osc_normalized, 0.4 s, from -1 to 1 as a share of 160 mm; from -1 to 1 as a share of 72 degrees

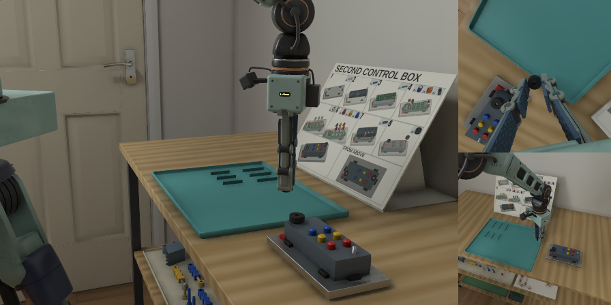R 573 158 93, 0 0 -100, 0 100 0, 23. Base. Camera 708 -655 338, -28 93 -24, 96 29 0

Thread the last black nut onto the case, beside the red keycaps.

[0.341, -0.473, 0.061, 0.003, -0.001, 0.203, 1.00, 0.000, 0.000, 0.000]
